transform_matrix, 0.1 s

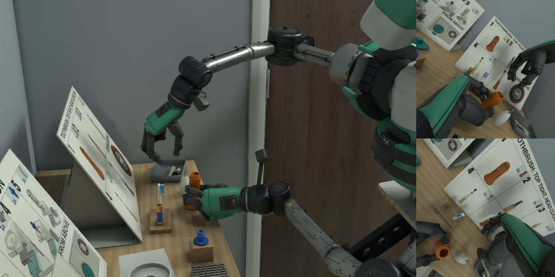R 574 -236 134, -12 -26 -96, 96 21 -17, 32, tips 15 23 124, 24 70 125, 6 70 125, -10 40 66, -21 39 59. L 507 -190 55, 50 -84 -21, -86 -52 0, 20, tips 15 -26 124, 24 -61 126, 5 -62 125, -10 -43 56, -22 -42 51. Base. Camera 536 848 562, -6 -94 -34, -100 6 -1
right matrix: -0.245 0.963 -0.117 0.574 0.943 0.208 -0.260 -0.236 -0.226 -0.174 -0.958 0.134; gripper: 0.032; thumb: 0.015 0.023 0.124; index: 0.024 0.070 0.125; middle: 0.006 0.070 0.125; ring: -0.010 0.040 0.066; little: -0.021 0.039 0.059
left matrix: 0.110 -0.856 0.505 0.507 -0.175 -0.516 -0.838 -0.190 0.978 0.003 -0.207 0.055; gripper: 0.020; thumb: 0.015 -0.026 0.124; index: 0.024 -0.061 0.126; middle: 0.005 -0.062 0.125; ring: -0.010 -0.043 0.056; little: -0.022 -0.042 0.051
base: 0.000 0.000 0.000

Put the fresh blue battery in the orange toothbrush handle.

right matrix: -0.418 0.906 -0.069 0.581 0.902 0.405 -0.148 -0.173 -0.106 -0.124 -0.987 0.128; gripper: 0.031
left matrix: 0.112 -0.857 0.504 0.506 -0.177 -0.516 -0.838 -0.190 0.978 0.005 -0.210 0.053; gripper: 0.005; thumb: 0.020 -0.068 0.104; index: 0.019 -0.035 0.114; middle: 0.005 -0.045 0.117; ring: -0.011 -0.043 0.056
